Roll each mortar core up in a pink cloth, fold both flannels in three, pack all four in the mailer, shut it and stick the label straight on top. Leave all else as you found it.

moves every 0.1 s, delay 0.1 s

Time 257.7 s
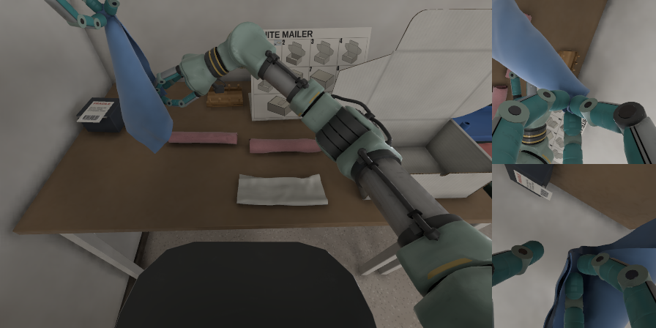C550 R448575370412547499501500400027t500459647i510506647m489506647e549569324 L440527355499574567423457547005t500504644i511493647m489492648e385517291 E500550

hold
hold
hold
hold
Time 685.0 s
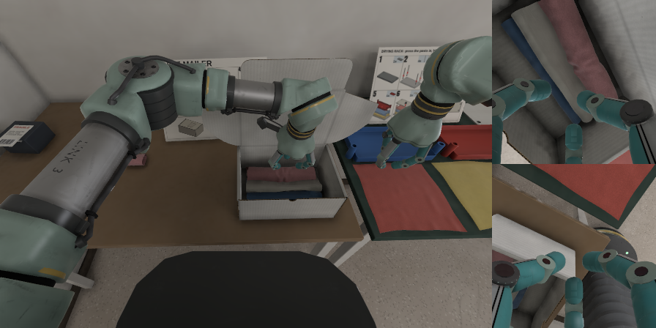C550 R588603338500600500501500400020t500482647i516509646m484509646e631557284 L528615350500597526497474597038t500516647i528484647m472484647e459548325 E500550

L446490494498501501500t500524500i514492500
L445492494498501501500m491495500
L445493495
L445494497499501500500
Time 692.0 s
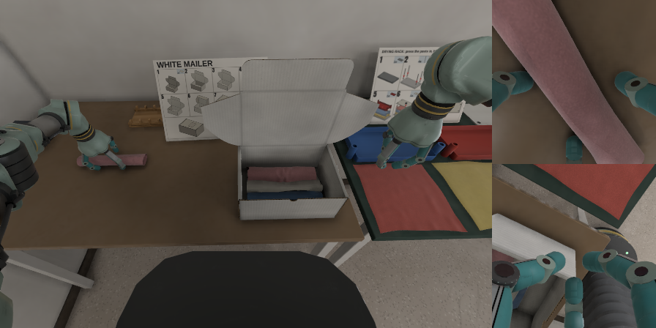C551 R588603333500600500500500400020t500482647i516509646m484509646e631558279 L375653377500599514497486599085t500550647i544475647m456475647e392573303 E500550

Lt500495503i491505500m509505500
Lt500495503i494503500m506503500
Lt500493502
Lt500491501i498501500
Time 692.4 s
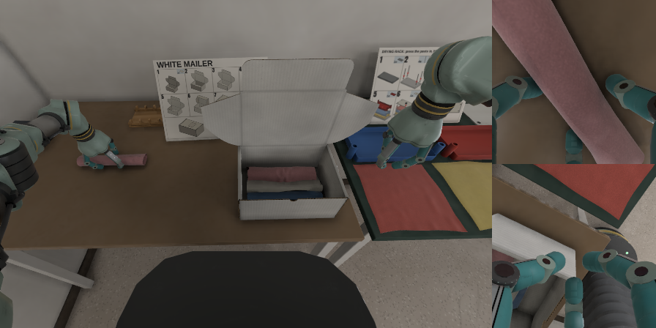C551 R588603333500600500500500400020t500482647i516509646m484509646e631558279 L375653377500599514497486599063t500541651i534481647m466481647e392573303 E500550

Lt500489500
Lt500488499
Lt500488499
Lt500488498
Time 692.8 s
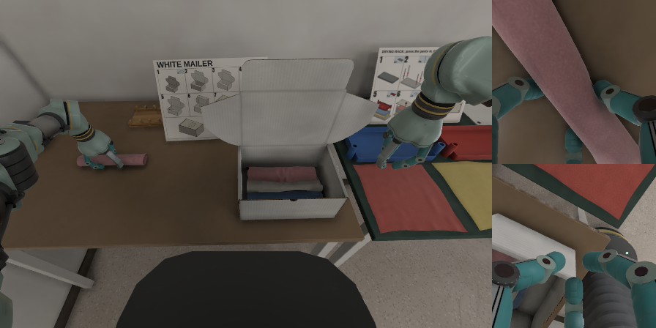C551 R588603333500600500500500400020t500482647i516509646m484509646e631558279 L375653377500599514497486599053t500528651i533481647m468481647e392573303 E500550

L501498497t500488498
Lt500487497
Lt500487497
Lt500486496
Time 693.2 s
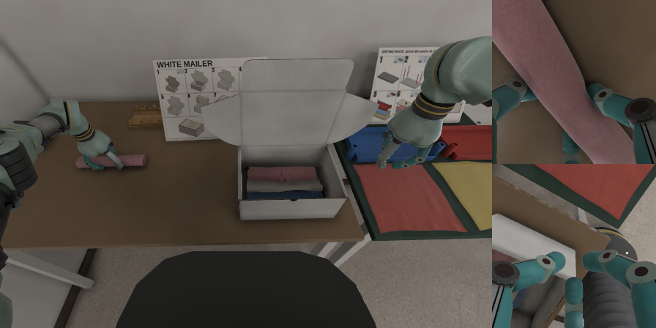C551 R588603333500600500500500400020t500482647i516509646m484509646e631558279 L375653377500599514497486599052t500522651i532478647m467477647e392573303 E500550

Lt500486496
hold
Lt500484494
Lt500483492
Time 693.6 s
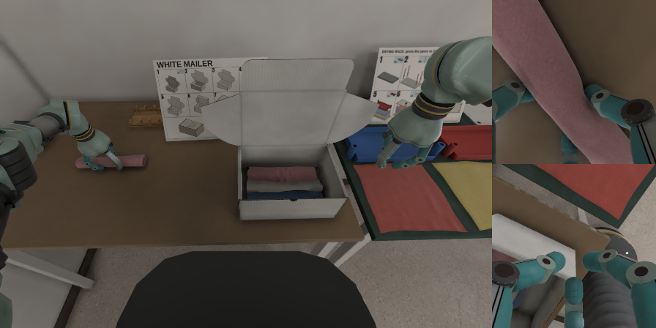C551 R588603333500600500500500400020t500482647i516509646m484509646e631558279 L375653377500599514497486599052t500520651i533476647m467475647e392573303 E500550

Lt500482492
Li500508499
Lt500482491i498511498
Li495512498
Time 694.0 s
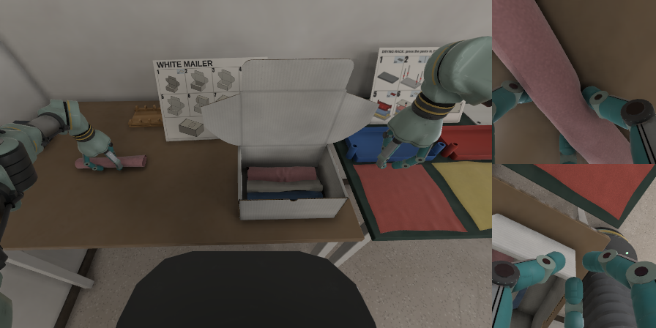C551 R588603333500600500500500400020t500482647i516509646m484509646e631558279 L375653377500599514497486599052t500518650i533474647m467473647e392573303 E500550

Li498510499m501510499
Lt500482491i500509500m504512499
Li500508500m506513498
Li500509500
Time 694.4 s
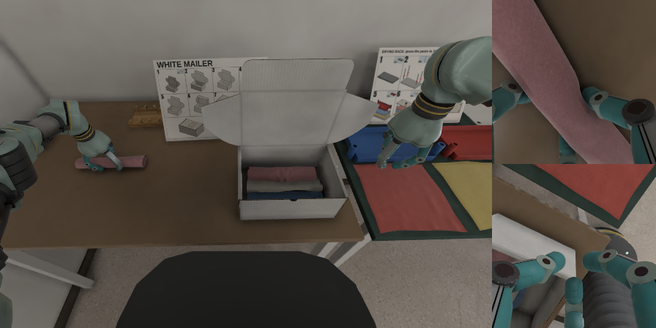C551 R588603333500600500500500400020t500482647i516509646m484509646e631558279 L375654377500599514497486599052t500517649i533473647m468473647e392573303 E500550

Lt500483492i497511499
Lt500484493i495512499m502511499
Li494513498m500510500
Lt500485493m500509500
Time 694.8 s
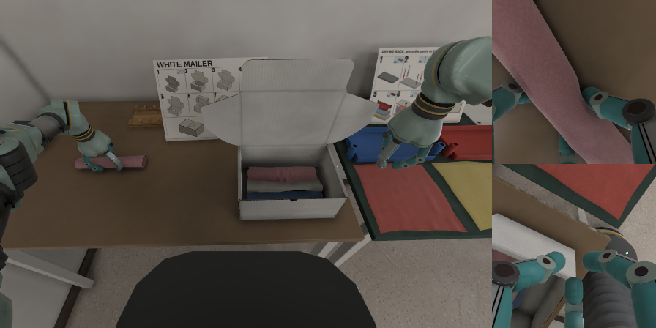C551 R588603333500600500500500400020t500482647i516509646m484509646e631558279 L375654377500599514497486599051t500517649i532474647m468473647e392573303 E500550

Lt500485494i494513498
Li497511499m503511499
Li500509500m506513498
Li501507500
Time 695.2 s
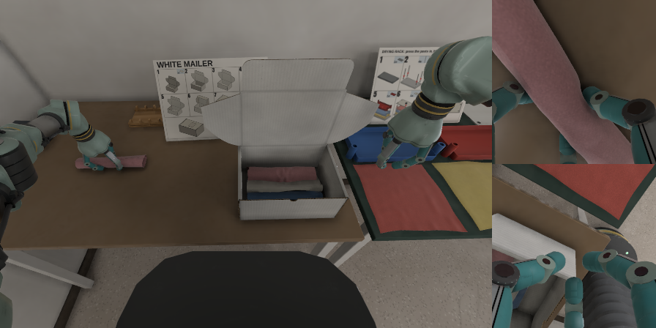C551 R588603333500600500500500400020t500482647i516509646m484509646e631558279 L375654377500599514497486599051t500518649i532475647m468473647e392573303 E500550

Li501509500m502511499
Lt500484493i499510500m499509500
Lt500483492i497511499m499508500
Li495512499m499507500
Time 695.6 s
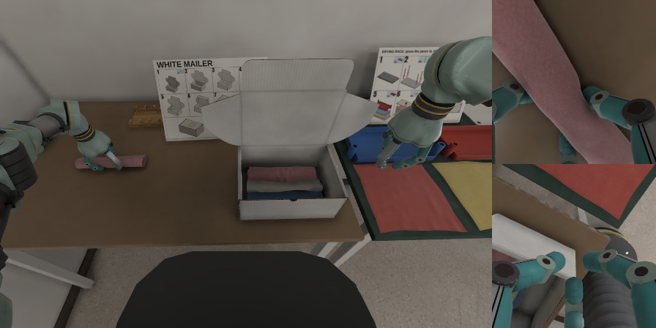C551 R588603333500600500500500400020t500482647i516509646m484509646e631558279 L375654377500599514497486599050t500518650i532475647m468474647e392573303 E500550

Li494513498
Lt500483492
Lm500509500
L501497497i502508500m503511499
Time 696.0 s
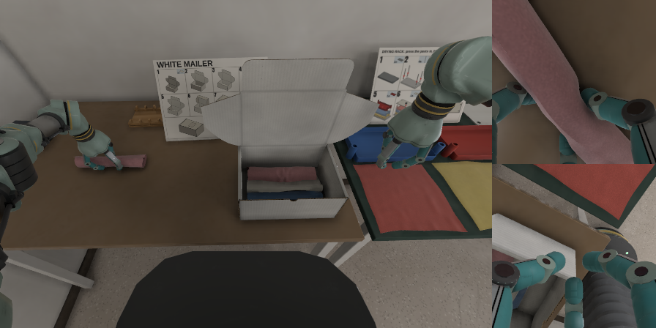C551 R588603333500600500500500400020t500482647i516509646m484509646e631558279 L375654377500599514497486599047t500515648i529476646m467473647e392573303 E500550

L501495497t500486494i503506500m506513498
L501492496t500488496i503505500
L501488496m502511499
L501486495501500500500t500489497m499508500
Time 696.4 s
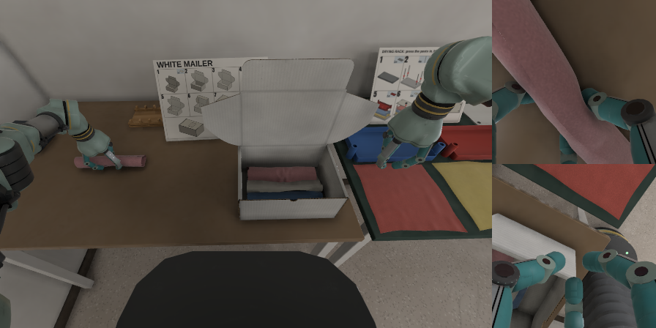C551 R588603333500600500500500400020t500482647i516509646m484509646e631558279 L375652376500599514496486599046t500515649i531476647m470475646e391572302 E500550

L502484495t500488496m498506500
L502484495
L502484495501500500500t500491497
L501486495t500493497
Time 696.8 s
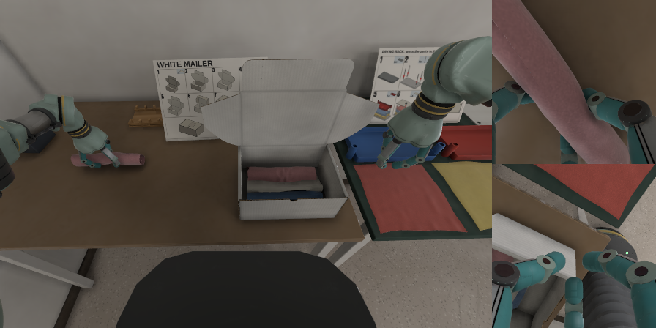C551 R588603333500600500500500400020t500482647i516509646m484509646e631558279 L376648376500599515497485599047t500515649i531475647m469475647e387569300 E500550

L501488496
L501491497
hold
hold
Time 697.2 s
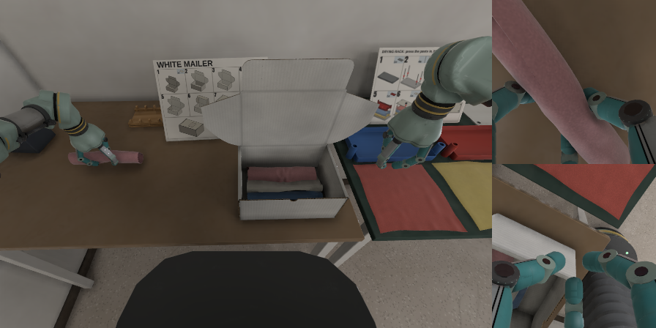C551 R588603333500600500500500400020t500482647i516509646m484509646e631558279 L376645375500599516497484599047t500515650i531476647m468475647e384566298 E500550

hold
L503493495
L506487492
L510480488501500500500
L513475485
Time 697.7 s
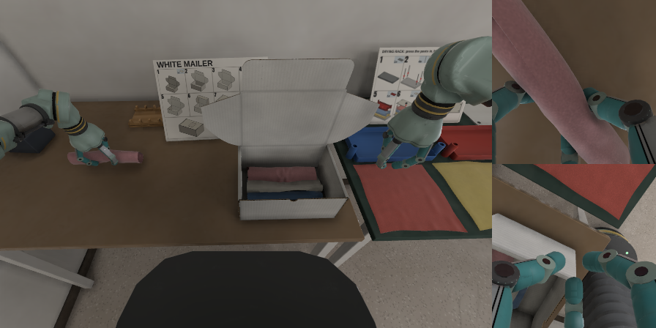C551 R588603333500600500500500400020t500482647i516509646m484509646e631558279 L377643374500599515497485599047t500515650i531476647m468475647e382565296 E500550

L517474483501500500500
L519474483501500500500
L524475483501500500500e489484489
L528475482e491483490
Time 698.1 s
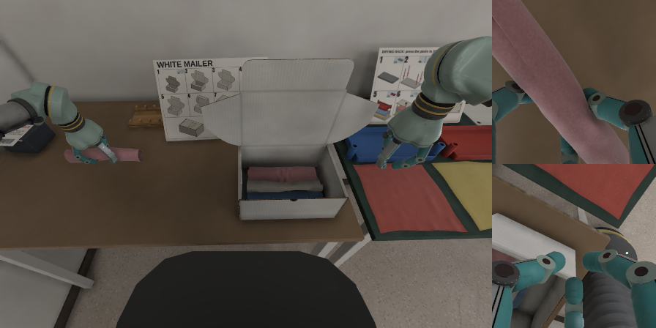C551 R588603333500600500499500400020t500482647i516509646m484509646e631558279 L382635369500599517497483598047t500515650i531476647m468476647e376559290 E500550

L533475480501500500500e492484491
L536476480
L538478479501501500500
L540479480
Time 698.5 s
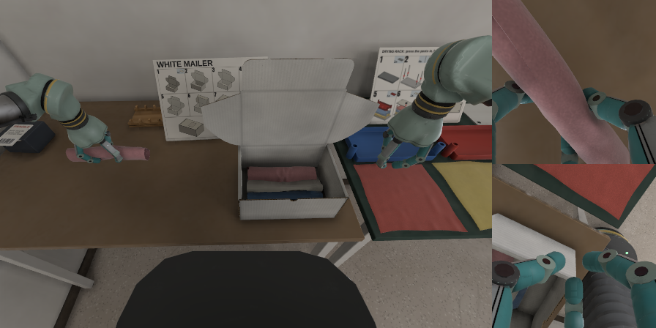C550 R589600337500600500500500400020t500482647i516509646m484509646e632555282 L393624366499598518496482598047t500515650i531476647m468476647e373550289 E500550

L541481481
L542482483
L543484484501501499500
L543484485
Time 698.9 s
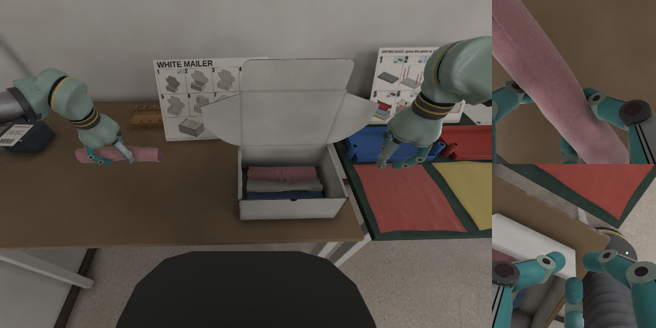C551 R588603333500600500500500400020t500482647i516509646m484509646e631558279 L407621357500598519497481598047t500515650i531476647m468476647e371550285 E500550

L544486486501501500500
L545487488
L548489490
L550490491
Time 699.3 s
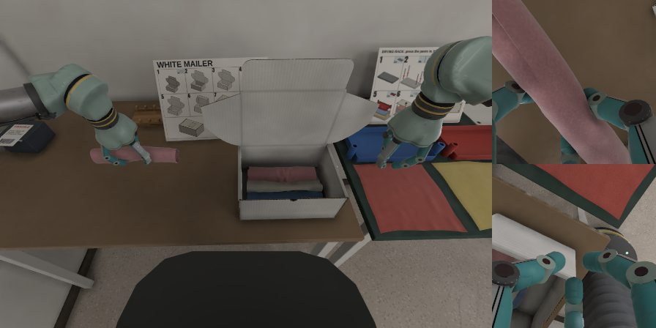C551 R588603333500600500500500400020t500482647i516509646m484509646e631558279 L422616352500598521498479598047t500515650i531476647m468476647e374548289 E500550

L552491492501500500500e526494527
L552492492e528493527
L553493492e531494528
L553494492e535496529
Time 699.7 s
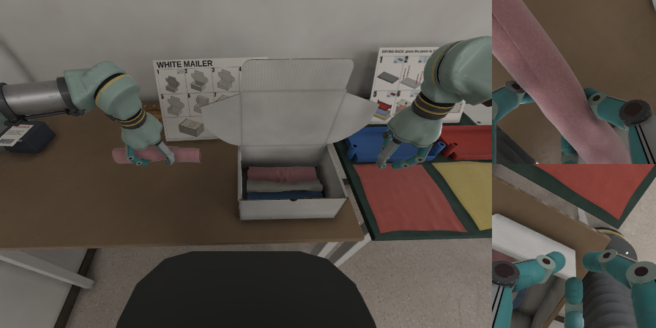C551 R588603333500600500500500400020t500482647i516509646m484509646e631558279 L440614349500598521498479598047t500516650i531476647m468476647e382546297 E500550

L554494493501500499500
L554495493
L554496493
L553497493
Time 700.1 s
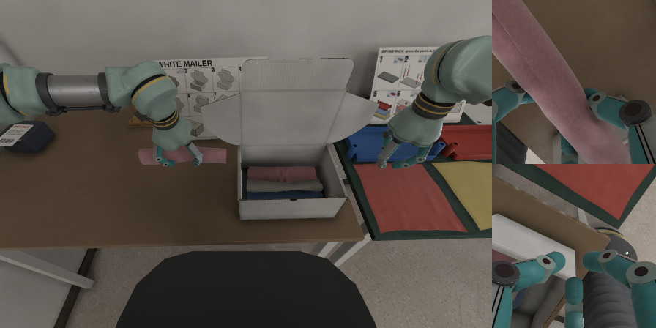C550 R589600337500600500500500400020t500482647i516509646m484509646e632555283 L460609351500598522498478597047t500516650i531476647m468476647e396541310 E500550

L553498495501500500500
L553498496
L554498498
L553498499
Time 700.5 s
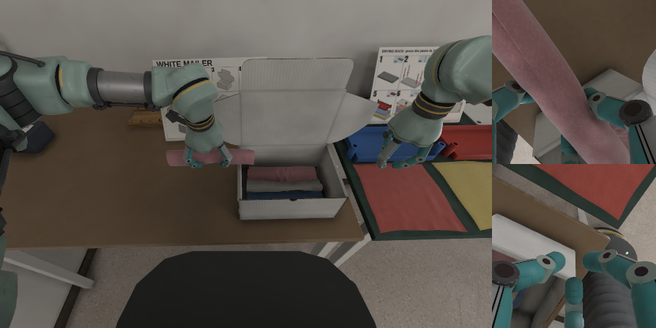C550 R589601339500600500500500400020t500482647i516509646m484509646e632556284 L479610351500597523498477597047t500516650i531476647m468476647e411542321 E500550

L553499499501500499500
L553499500
L553499500
L552499500501500500500
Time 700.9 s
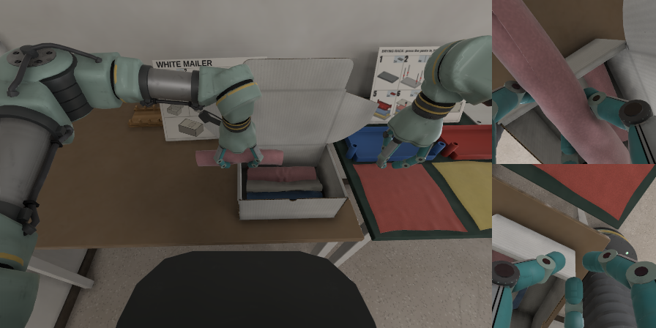C550 R589601339500600500500500400020t500482647i516509646m484509646e631556284 L498610351500597523498477597047t500516650i531476647m468476647e429543326 E500550

L547500500
L540501499
L534503499501500499500
L532505499502500499500
